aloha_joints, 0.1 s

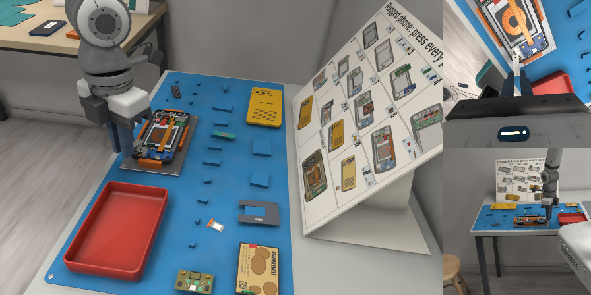R joints -19 34 131 -1 15 -27, 423 126 53, 0 -1 -100, 73 -68 0, 11. Torso joints 545. Camera 502 -311 407, 17 75 -64, 98 -18 5
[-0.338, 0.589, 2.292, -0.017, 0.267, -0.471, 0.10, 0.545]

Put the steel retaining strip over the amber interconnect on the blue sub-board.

[-0.334, 0.604, 2.252, -0.023, 0.290, -0.818, 0.07, 0.545]
